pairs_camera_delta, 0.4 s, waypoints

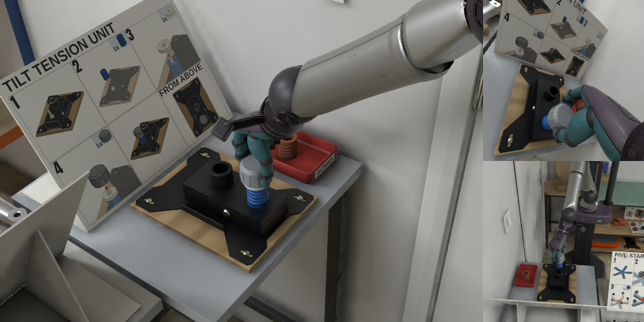R 23 14 1066, 5 77 63, -43 -55 71, 45, tips 13 16 124, 24 75 125, 5 76 125, -10 41 58, -21 40 53. Camera 819, -6 -77 -64

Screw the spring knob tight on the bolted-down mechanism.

position x=+0 y=-2 z=+0 rotation rx=+3.2 ry=+37.4 rz=+30.7 grip=-15 thumb thumb_x=+7 thumb_y=+42 thumb_z=-15 index index_x=-2 index_y=-22 index_z=-6 middle middle_x=+0 middle_y=-23 middle_z=-8 ring ring_x=+0 ring_y=+1 ring_z=-2 little little_x=+0 little_y=+1 little_z=-2
